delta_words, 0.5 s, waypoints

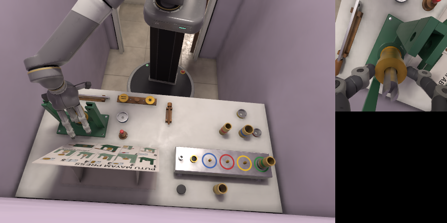R -324 791 364, 0 100 0, 36 0 -93, 53, tips 0 -40 176, 30 114 165, 0 36 178, -30 113 167. Base. Camera 1771, 7 90 42, 100 -8 0

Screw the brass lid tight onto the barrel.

R right 0 cw 49 close 14t500508499i500485510m500489498r500487508 B500500500
